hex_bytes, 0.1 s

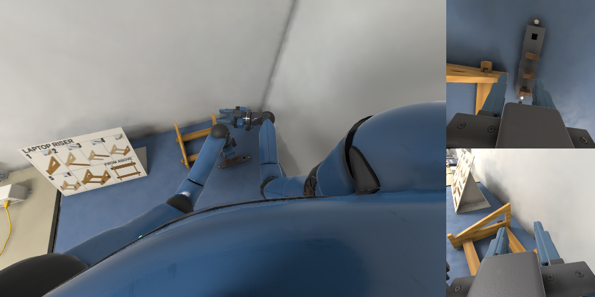R -11 625 510, -94 21 25, 20 -25 95, 42. L 36 745 365, 22 97 7, 31 0 -95, 42. Base. Camera 851, 0 89 46, 100 0 0

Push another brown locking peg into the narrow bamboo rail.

8008008008008008008CC8548408868008008008E2800800800
